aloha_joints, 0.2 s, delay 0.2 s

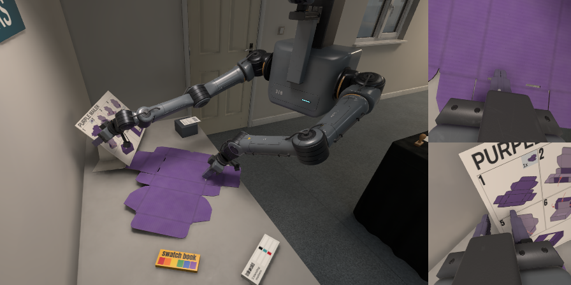R joints 60 24 -35 35 12 -63 55, 774 -546 184, 42 -67 -62, -85 -53 1, 42. L joints 72 2 -109 86 -33 -33 106, 448 -180 19, 37 -46 -81, -79 -61 -1, 0. Torso joints 408. Base. Camera 1001 453 760, -58 -60 -55, -73 68 2
[1.250, 0.033, -1.909, 1.509, -0.571, -0.574, 1.856, 0.00, 1.049, 0.411, -0.605, 0.616, 0.206, -1.097, 0.963, 0.45, 0.408, 0.000, 0.000, 0.000]

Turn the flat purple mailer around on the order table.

[1.239, 0.031, -1.920, 1.503, -0.585, -0.570, 1.860, 0.05, 0.973, 0.440, -0.597, 0.749, 0.236, -1.146, 0.959, 0.44, 0.407, 0.000, 0.000, 0.000]
